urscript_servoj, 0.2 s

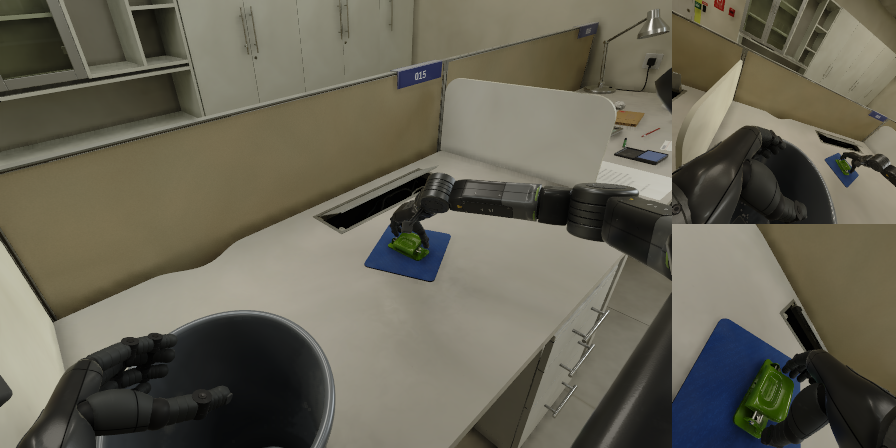R joints 69 48 -70 67 -135 53 -161, 647 -425 43, 1 -32 -95, 100 6 -1, 81, tips 15 -1 125, 21 94 125, 4 95 126, -12 95 122, -28 95 107. L joints -14 70 43 137 97 -53 70, 369 235 337, 13 -88 -47, -98 -17 4, 80, tips 15 1 125, 21 -94 126, 4 -94 126, -12 -95 122, -28 -96 107. Torso joints 243. Camera 87 260 633, 68 -52 -52, -64 -77 -6
servoj([1.2069, 0.8372, -1.2270, 1.1724, -2.3533, 0.9231, -2.8169]) # right
rq_move(40) # right
set_thumb([0.015, -0.001, 0.125]) # right
set_index([0.021, 0.094, 0.125]) # right
set_middle([0.004, 0.095, 0.126]) # right
set_ring([-0.012, 0.095, 0.122]) # right
set_little([-0.028, 0.095, 0.107]) # right
servoj([-0.2463, 1.2149, 0.7586, 2.3871, 1.7012, -0.9287, 1.2261]) # left
rq_move(43) # left
set_thumb([0.015, 0.001, 0.125]) # left
set_index([0.021, -0.094, 0.126]) # left
set_middle([0.004, -0.094, 0.126]) # left
set_ring([-0.012, -0.095, 0.122]) # left
set_little([-0.028, -0.096, 0.107]) # left
set_torso([0.243])

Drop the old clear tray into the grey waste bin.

servoj([1.2299, 0.8515, -1.2225, 1.1997, -2.3401, 0.9559, -2.8231]) # right
rq_move(39) # right
servoj([-0.2430, 1.2175, 0.7633, 2.3861, 1.7060, -0.9329, 1.2289]) # left
rq_move(42) # left
set_index([0.021, -0.095, 0.126]) # left
